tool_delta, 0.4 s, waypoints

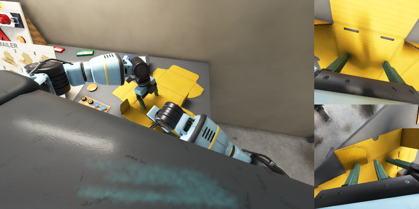R -9 555 279, -24 90 36, -76 -40 51, 41. L -36 570 411, 21 97 -14, 58 0 82, 100. Base. Head 21 56. Camera 587, 0 83 56, 100 0 0

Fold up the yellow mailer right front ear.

R495495478509501499499 L503499515499500500500 B500500500
